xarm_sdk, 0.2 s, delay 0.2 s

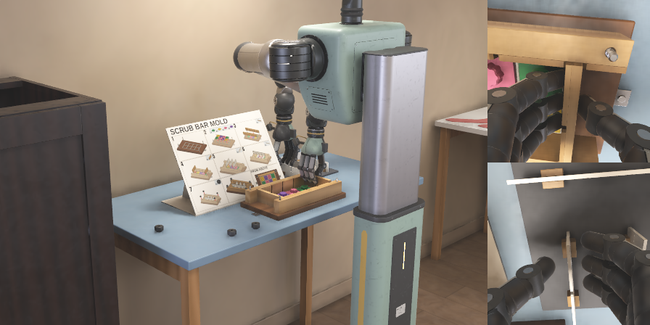R 507 -185 900, 0 0 -100, 0 -100 0, 24, tips 0 -22 145, 23 20 147, 0 20 147, -23 20 147. L 294 -116 898, -2 8 -100, 0 -100 -8, 5, tips 0 14 144, 23 -9 146, 0 -9 147, -23 -9 147. Base. Camera -1257 1611 1638, 71 -64 -28, -67 -74 -1
right.set_servo_cartesian([507.2, -185.3, 900.2, -179.9, 0.0, 0.0])
right.set_gripper_position(160)
right.move_thumb(0.0, -21.9, 144.8)
right.move_index(23.0, 20.0, 146.8)
right.move_middle(0.0, 19.5, 146.5)
right.move_ring(-23.0, 20.1, 146.7)
left.set_servo_cartesian([294.2, -116.2, 898.1, -175.5, 1.4, 0.1])
left.set_gripper_position(37)
left.move_thumb(0.0, 14.0, 143.8)
left.move_index(23.0, -9.3, 146.4)
left.move_middle(0.0, -9.1, 146.7)
left.move_ring(-23.0, -9.1, 146.8)
base.move(0.0, 0.0, 0.0)

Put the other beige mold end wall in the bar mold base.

right.set_servo_cartesian([508.1, -185.2, 884.7, -179.8, -0.3, 0.0])
right.set_gripper_position(162)
right.move_thumb(0.0, -22.8, 144.7)
right.move_index(23.0, 20.4, 146.7)
right.move_middle(0.0, 19.3, 146.5)
right.move_ring(-23.0, 20.2, 146.7)
left.set_servo_cartesian([293.6, -117.0, 892.9, -175.5, 1.2, 0.1])
left.set_gripper_position(0)
left.move_thumb(0.0, -14.0, 128.8)
left.move_index(23.0, 7.7, 138.4)
left.move_middle(0.0, 8.3, 138.3)
left.move_ring(-23.0, 8.3, 138.3)
base.move(0.0, 0.1, 0.0)
